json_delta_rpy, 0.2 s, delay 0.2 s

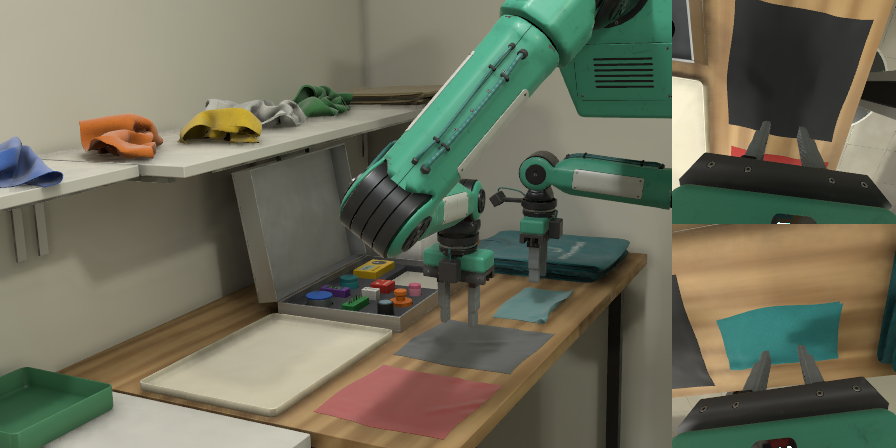R 303 -261 67, 2 -2 -100, 6 -100 2, 40. L 330 80 75, 3 -7 -100, -100 3 -4, 40. Base. Camera -279 1518 585, 50 -84 -21, -87 -50 -4

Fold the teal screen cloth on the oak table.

{"right": {"position": {"x": 0.5, "y": -0.4, "z": -0.1}, "rotation": {"roll": 0.2, "pitch": 0.0, "yaw": -0.8}}, "left": {"position": {"x": 0.7, "y": 1.1, "z": 0.7}, "rotation": {"roll": -0.3, "pitch": 0.3, "yaw": 0.0}}}
